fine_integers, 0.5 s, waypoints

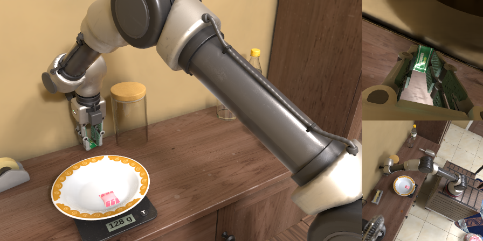R 416 -809 26, 2 -21 -98, -99 -13 0, 26. Camera 614 39 570, -45 -74 -50, -86 51 1
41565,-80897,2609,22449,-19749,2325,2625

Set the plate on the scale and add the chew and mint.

41858,-79471,7263,22449,-19751,2324,2360
